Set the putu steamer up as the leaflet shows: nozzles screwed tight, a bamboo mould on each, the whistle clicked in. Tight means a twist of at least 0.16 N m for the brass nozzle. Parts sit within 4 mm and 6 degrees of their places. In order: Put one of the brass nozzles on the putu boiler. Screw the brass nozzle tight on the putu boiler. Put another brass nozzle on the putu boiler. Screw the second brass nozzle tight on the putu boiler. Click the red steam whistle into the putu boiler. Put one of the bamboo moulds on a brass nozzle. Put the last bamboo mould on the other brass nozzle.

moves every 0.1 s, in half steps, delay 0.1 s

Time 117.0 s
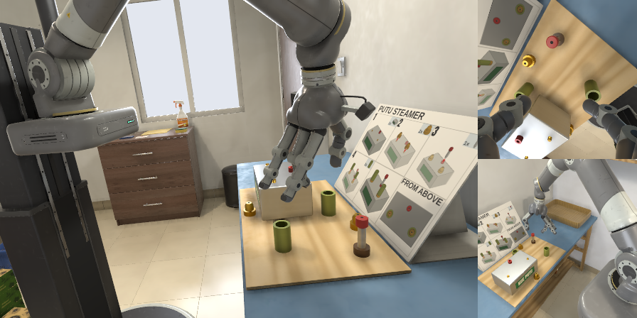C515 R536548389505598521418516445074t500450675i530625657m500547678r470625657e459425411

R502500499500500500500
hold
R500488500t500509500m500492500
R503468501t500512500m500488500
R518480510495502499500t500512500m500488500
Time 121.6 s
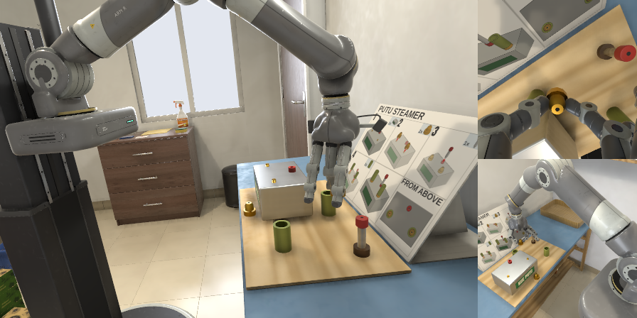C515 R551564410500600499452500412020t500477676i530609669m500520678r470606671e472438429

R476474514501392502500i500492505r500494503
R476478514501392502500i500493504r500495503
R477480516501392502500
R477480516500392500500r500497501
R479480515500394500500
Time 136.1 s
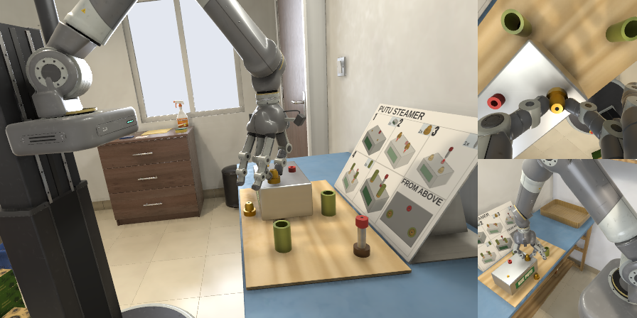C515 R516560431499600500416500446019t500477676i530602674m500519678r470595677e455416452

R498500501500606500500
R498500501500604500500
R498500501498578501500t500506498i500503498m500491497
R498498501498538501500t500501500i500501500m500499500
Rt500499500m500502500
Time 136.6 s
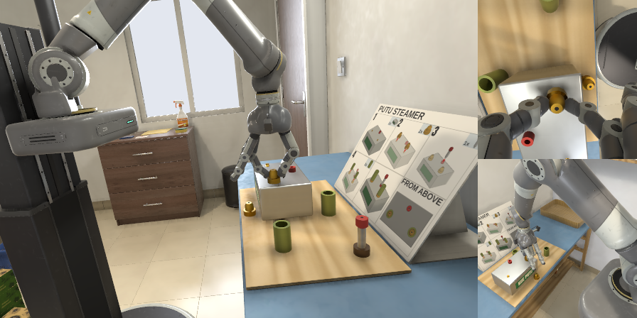C515 R516560431499600500402499522021t500476676i530601675m500520678r470595677e455420463

R498500501500500500500t500498500i500501499m500503500
Rt500497500m500504500
Rt500496500i500507496m500505500r500509496
Rt500496500i500515490r500517491
Rt500498500i500517488r500517490
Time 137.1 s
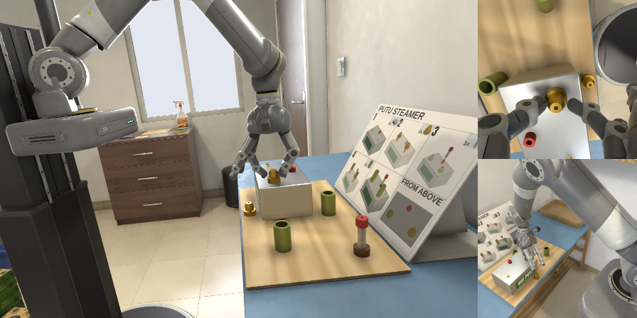C515 R515560431499600500402499522030t500472676i530606672m500525678r470600674e455420463

R502500499500474500500i500513490r500513491
R502498499500430500500i500508493r500511492
R501498497500400500500i500505495r500511491
R499498498502390499500i500505496r500508493
R499500498502390499500
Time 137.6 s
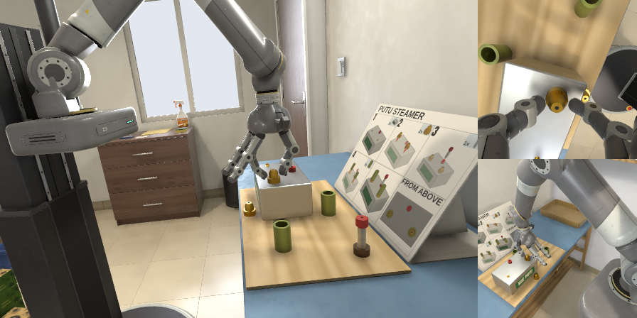C515 R516560431500600500406499465032t500471676i530619662m500526678r470621660e455418457

R502500499500392500500r500505496
R502500499500392500500i500504496e498490450
R500498500500392500500r500503497
R499498498500392500500i500504497
R500500500501392502500i500505496
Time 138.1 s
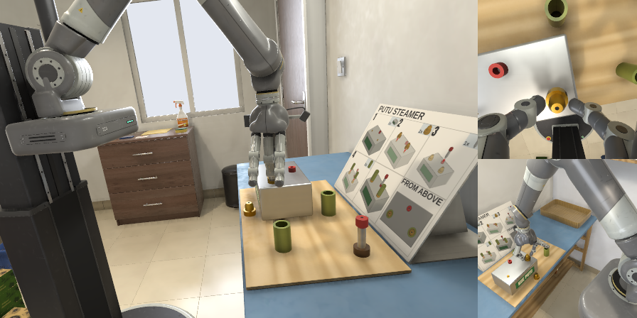C515 R516560431500600499497499400032t500471676i530622659m500526678r470624657e454414442

R503500501501392502500i500503497
R500500500503392501500
R500500500502392499500
R500500500500392500500i500503497
R500500500500392500500
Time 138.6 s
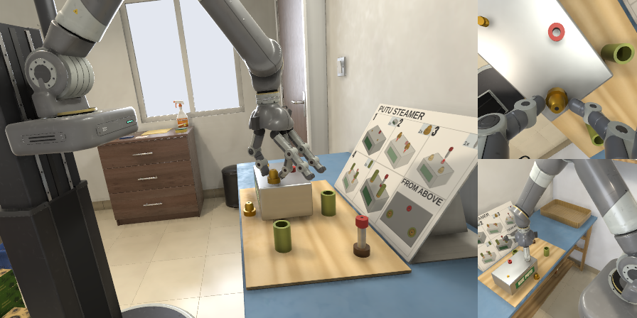C515 R516560431500600500580500440032t500471676i530622659m500526678r470625657e454414432

R500500500500392500500
R498500501501392502500
R498500501501392502500e498510453
R500500500500392500500
R499500498500394500500
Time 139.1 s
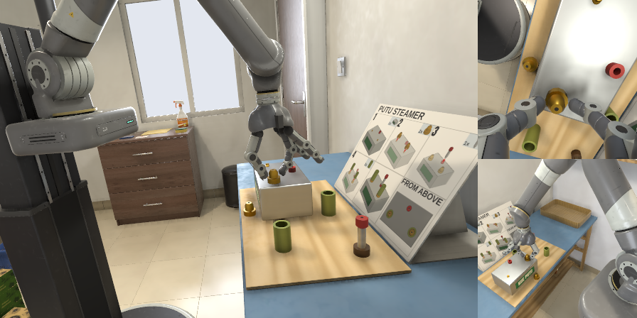C515 R516560431500600500591500542032t500471676i530623659m500526678r470625657e453415420

R500500500500392500500
R501502502500392500500
R500502500500394500500
R499500498500396500500
R498500501500396500500t500506500i500502498m500494500
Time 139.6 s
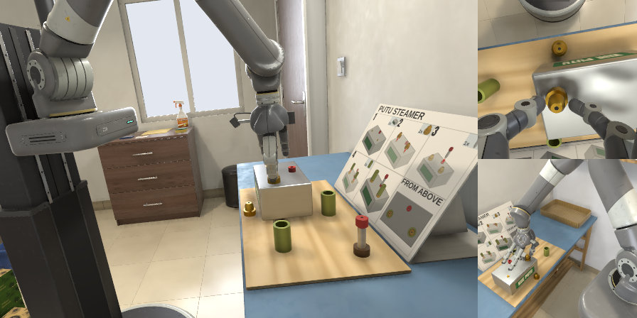C515 R516560431500600500498500600032t500471676i530623659m500526678r470625657e452419408

R498500501501396502500
R500500500500414500500t500506500m500494500
R500500500500456500500t500501500m500494500
Rt500503499m500497499
Rt500507497i500501499m500491496r500496503
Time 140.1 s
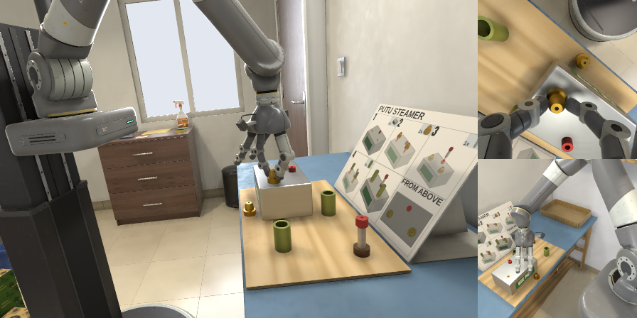C515 R516560431500600500441500581022t500475677i530622660m500520679r470625657e452421403

Rt500512496i500497503m500485494r500493506
R500500500500518500500t500518493i500494505m500476489r500492506
R500498500500558500500t500526488i500493505m500464481r500492506
R501498502500592500500t500528487i500493505m500461478r500492506
R501498502500604500500t500528487i500493505m500460478r500492505e503488528
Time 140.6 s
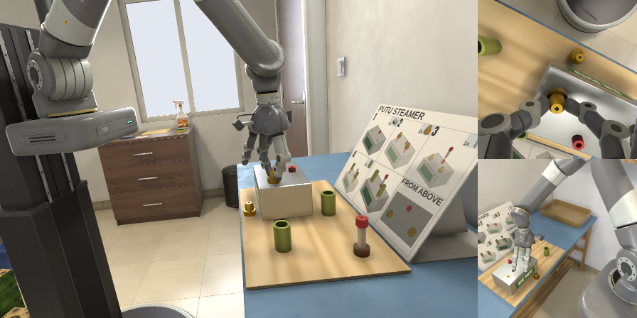C515 R516560431500600500469500595018t500478675i530614666m500519677r470615665e452421405

R501498502500604500500i500492505r500492505
R503498501500606500500i500492505r500492505
R503498501500608500500r500492505
R502498499497608499500i500494503r500492505
R502498499498608501500r500492504
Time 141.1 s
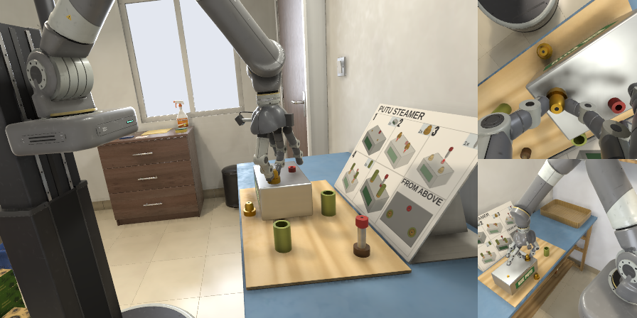C515 R516560431500600500566500575018t500478675i530604672m500519677r470602673e453417414

R502498499500610500500i500496502
R502498499499608498500i500496502r500496502
R502498499499608498500
R502498499500608500500
R502498499500608500500i500497501e503496533
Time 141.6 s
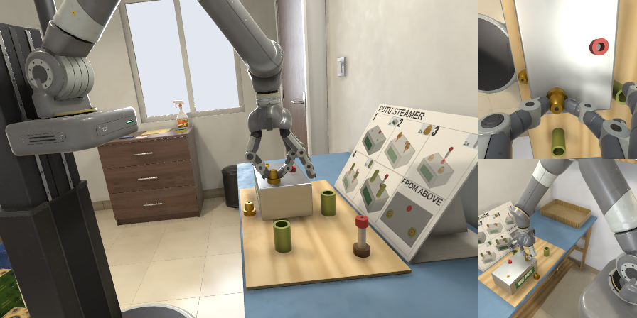C515 R516561431500600500598500478018t500477675i530598675m500519677r470595676e454415425

R500498500500610500500
R500498500500610500500
R500498500500608500500
R500498500500608500500
R500498500500608500500
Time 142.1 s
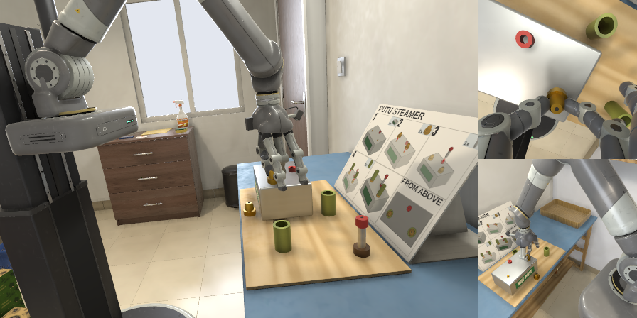C515 R516561431500600500528500404018t500478675i530595676m500519677r470595676e454414436

R500498500498608501500
R500498500498610501500
R500498500500610500500
R498498501500608500500e499506538
R498498501500608500500
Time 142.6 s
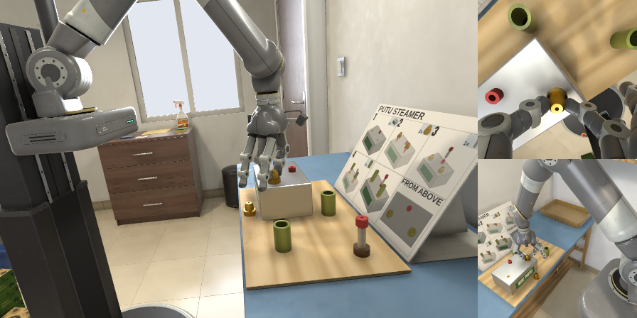C515 R516561431500600500429500430018t500478675i530595676m500519677r470595676e455416449

R498498501500606500500
R498498501500594500500
R498498501500578500500
R500498500500566500500
R500498500500554500500
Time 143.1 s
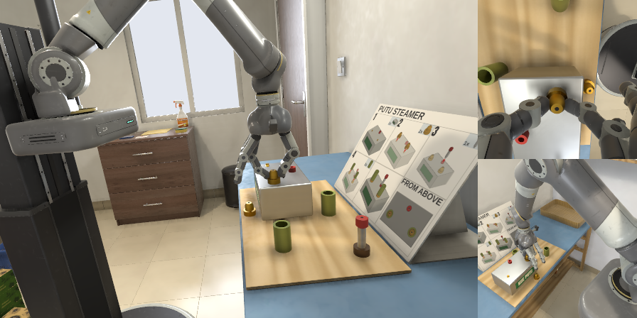C515 R516561431500600500401500511018t500478675i530595676m500519678r470595676e455419460

R499498498499530498500
R498498497499510498500
hold
hold
R497498495499502498500t500520492m500470486
R497498495499504498500t500506498m500491497
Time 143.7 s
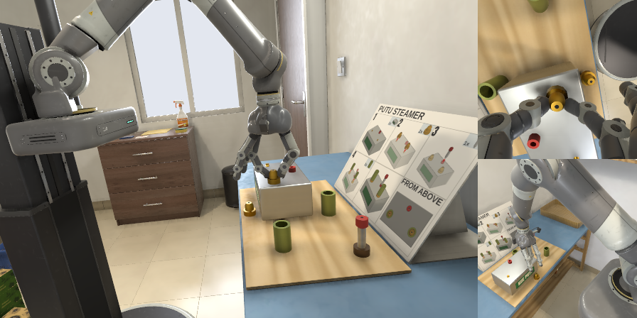C515 R516561432499600500404499530018t500478675i530595676m500519678r470595676e455420464

Rt500499500m500501500
Rt500498500m500502500
Rt500497500m500503500
R498500497500500500500t500496500i500502499m500505500r500502499
Rt500492500i500515492m500508500r500515491
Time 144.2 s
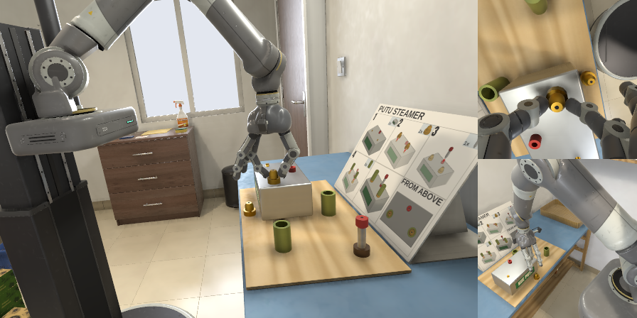C515 R516560431500600500405500532025t500474676i530595676m500522678r470595676e455420464

Rt500494500i500517491r500517491
Rt500497500i500516490r500516490
R500496500i500515489r500515489
R500476500500496500500i500512490r500512490
R500450500500488500500i500509493r500509493
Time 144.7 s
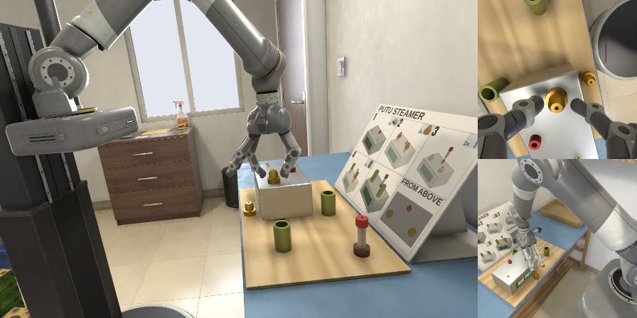C515 R516560431500600500405500532038t500468676i530615664m500529678r470615665e455420464

R496424500500462496500r500505496
R491410501499436494500
R479406503496418493500
R465422507493406492500
R451482511491402493500
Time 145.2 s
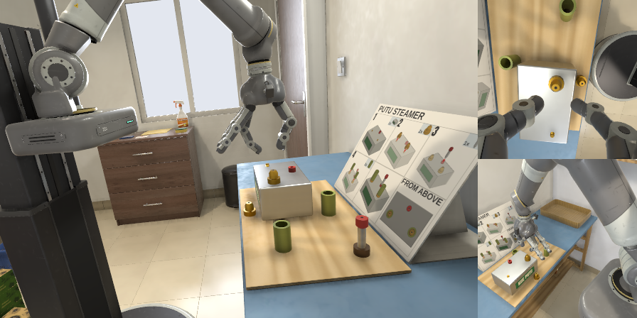C515 R513539431505600499401505486038t500468676i530625657m500530678r470625657e440405458

R444546512490402494500
R453584511489404493500
R463596508487408494500
R470598504488420495500
R477594504491438496500
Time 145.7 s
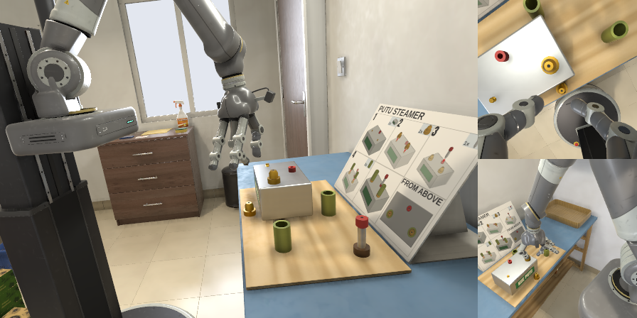C515 R500553434514599497462503408038t500468676i530624657m500530678r470625657e440403447

R485586502494466497500
R489574502499490498500
R494558501
R497542499
R498524501
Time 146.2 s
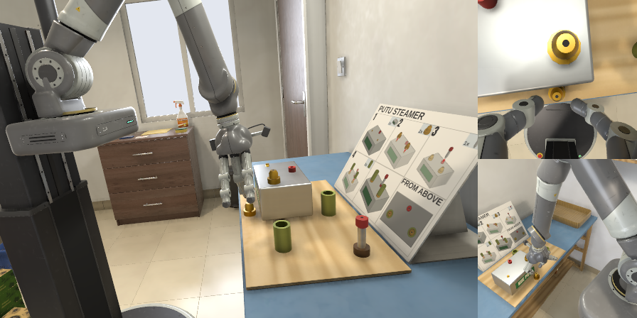C515 R497574435516599497484500401038t500468676i530624657m500530678r470625657e453413442

hold
hold
hold
R501520497
R501540497
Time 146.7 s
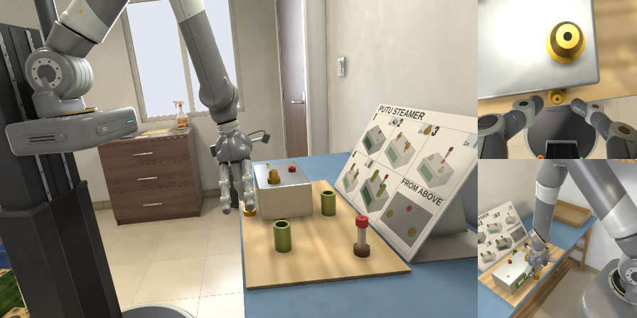C515 R497576435516599497483500401038t500468676i530624657m500530678r470625657e454414442

R499542498
R500532500
R498516501
R500504500
hold
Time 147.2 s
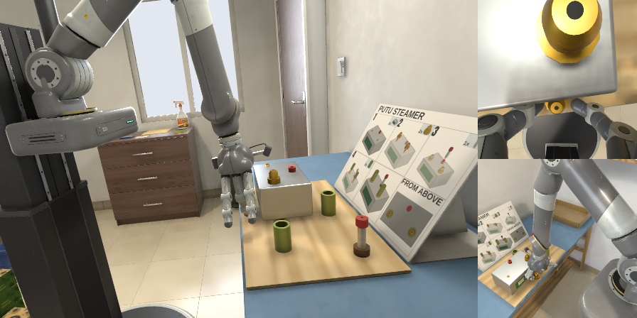C515 R497585435516599497483500401038t500468676i530624657m500530678r470625657e460421439

hold
Rt500505500m500495500
hold
Rt500505500m500495500
Rt500505500m500495500
Rt500505500m500495500
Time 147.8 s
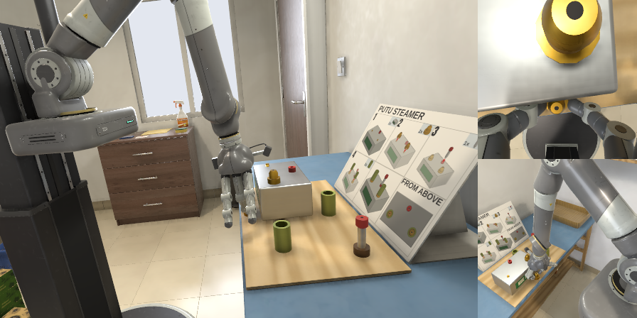C515 R497585435516599497483500401028t500473676i530624657m500525678r470625657e460421439

Rt500505500m500495500
Rt500500499m500495500
Rt500503499m500495498r500499501
Rt500507497i500497503m500490496r500495504
Rt500511496i500493506m500486494r500493506
R500486500i500491508r500492506
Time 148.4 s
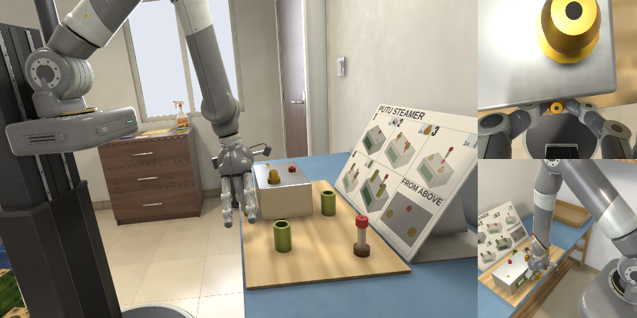C515 R497585435516599497483500401021t500476676i530624658m500520678r470623658e460421439

R500460500t500510497i500492506m500486495r500492506
R501432502i500491506r500492506
R500412504i500494504r500492505
R501406506500484500500r500492505e426438509
R502412508500456500500i500502499r500492505e430446476
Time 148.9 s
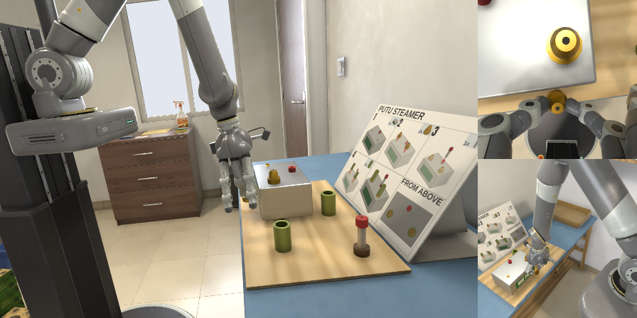C515 R497571435517599497483500401019t500477675i530606672m500520678r470611668e450411443

R504426507498432501500r500492505e440458454
R507440508498416501500r500492505e454472441
R508448509501410502500
R508452509501408502500
R508454509501406502500
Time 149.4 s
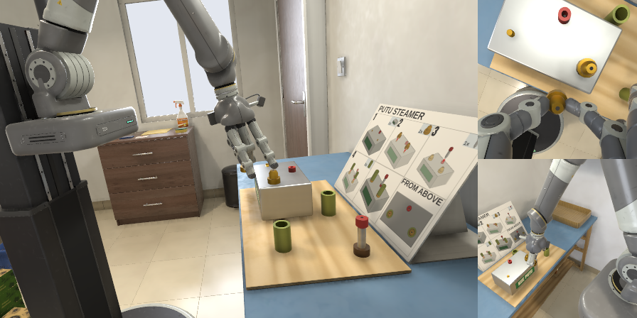C515 R498551438515599507546499411019t500477675i530607671m500520678r470599675e434400431

R510456513501404502500
R512460516503404501500
R511462519503402501500
R511462519501402502500
R513464522501402502500
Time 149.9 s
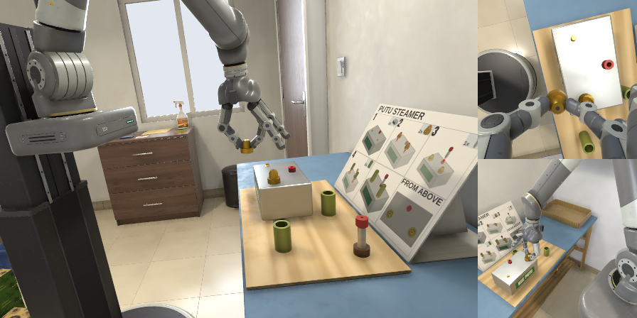C515 R500539442503599516599499485019t500477675i530608671m500520678r470598676e431399420

R515466526501400502500
R516468528500402500500
R514472531500402500500
R513476534498402501500
R516480535498402501500
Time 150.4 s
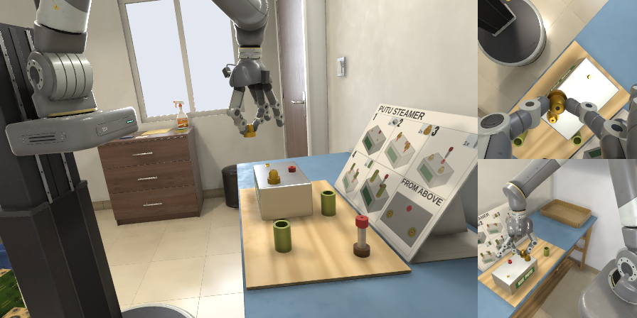C515 R503530449488599512569500573019t500477675i530608671m500520678r470598676e436403417

R518486538501402502500
R517490541501402502500
R517498541500402500500
R517506541499400498500e535524512
R514516540499402498500
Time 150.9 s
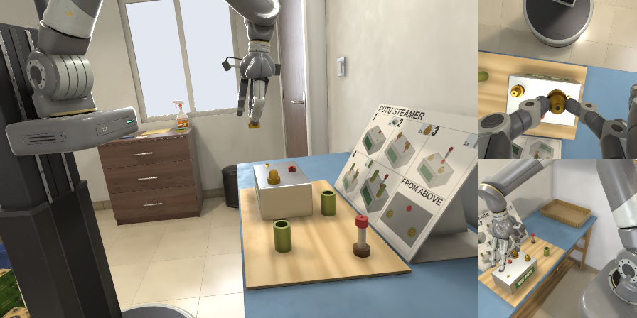C515 R508527461484599495470500595019t500477675i530608671m500520678r470598676e447410420

R515522538500402500500
R513528534500402500500
R510536529500402500500
R506542522499404498500
R504542519501410497500
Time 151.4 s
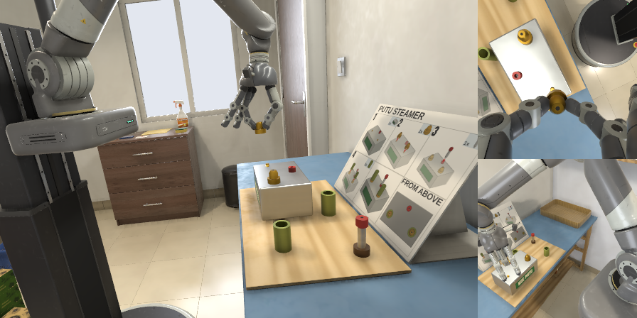C515 R512534469493599484408499538019t500477675i530608671m500520678r470598676e453415423

R503540512502422499500e515518489
R501538506500434500500e514518485
R501532502500446500500
R499524503502460499500
R499512503502478499500
